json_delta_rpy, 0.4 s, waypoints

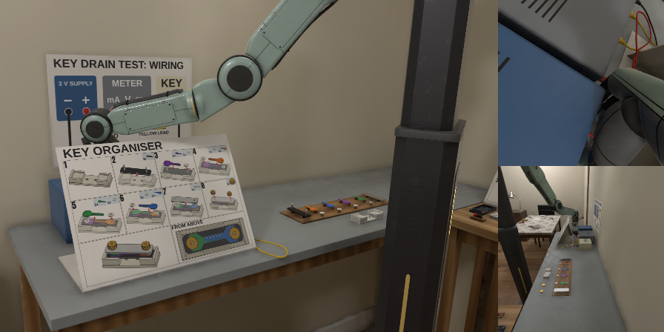R 583 252 836, 25 35 -91, -50 -75 -43, 1, tips 21 41 129, 25 68 132, 8 55 76, -13 51 67. Base. Camera -211 1064 1265, 43 -87 -23, -89 -45 3

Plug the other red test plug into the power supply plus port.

{"arm": {"position": {"x": 0.1, "y": 0.2, "z": 0.0}, "grip": 0.09, "thumb": {"thumb_x": 1.4, "thumb_y": -5.9, "thumb_z": -0.1}, "index": {"index_x": -1.0, "index_y": 9.1, "index_z": -1.0}, "middle": {"middle_x": -0.5, "middle_y": -2.3, "middle_z": 10.7}, "ring": {"ring_x": 0.0, "ring_y": -2.9, "ring_z": 9.6}}, "base": {"forward": 0.1, "left": 0.0, "turn_left": 0.0}}
